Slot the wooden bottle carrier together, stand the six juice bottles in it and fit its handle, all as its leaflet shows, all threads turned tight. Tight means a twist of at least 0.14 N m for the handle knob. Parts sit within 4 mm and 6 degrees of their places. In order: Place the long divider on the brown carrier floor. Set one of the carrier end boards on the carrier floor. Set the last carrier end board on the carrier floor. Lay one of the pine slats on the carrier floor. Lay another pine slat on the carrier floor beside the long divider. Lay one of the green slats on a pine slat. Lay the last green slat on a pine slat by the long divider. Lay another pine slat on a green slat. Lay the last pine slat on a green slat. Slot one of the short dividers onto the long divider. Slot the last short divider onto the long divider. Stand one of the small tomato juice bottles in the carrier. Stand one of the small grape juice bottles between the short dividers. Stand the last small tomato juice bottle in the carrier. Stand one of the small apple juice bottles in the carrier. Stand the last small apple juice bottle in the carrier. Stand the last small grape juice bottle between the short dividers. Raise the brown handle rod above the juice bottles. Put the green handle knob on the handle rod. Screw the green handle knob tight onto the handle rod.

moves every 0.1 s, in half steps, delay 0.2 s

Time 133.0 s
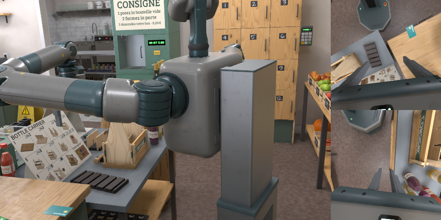C516 R512645683500600500409500542030e596550673 L412593567500600499441500419128e385540493

B507480479
B504491489
B508490486
B516479474
B524466461
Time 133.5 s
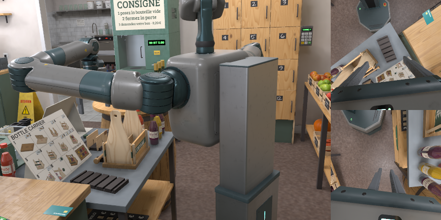C516 R532644697500600500413500550030e612550680 L421593591500600500434500425128e386540517

B531457451
B535452445
B534451444
B531455448
B526463456
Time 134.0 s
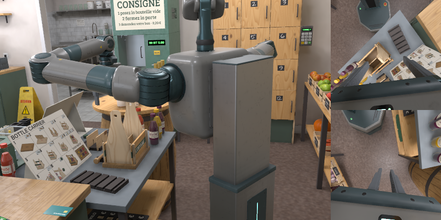C516 R564646722500600500423500564030e642550692 L437594636500600499422500437128e392540572

B519474468
B510486483
B506494490
B513491484
R498496497 B525482469
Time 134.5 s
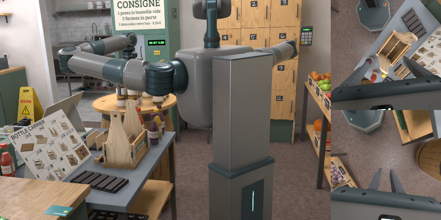C516 R590645736500600500431500572030e661550696 L454593665500600499416499446128e399540601

B536473456
B543467446
B547463442
B546463442
B541468448
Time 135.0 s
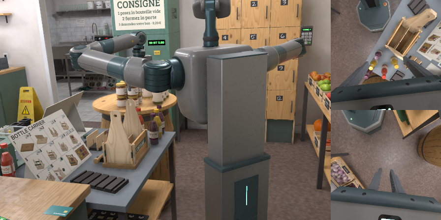C516 R615645749500600500442500581030e683550700 L471594699500600499409500459128e410540649

B532475458
B521484472
B509493487
hold
hold
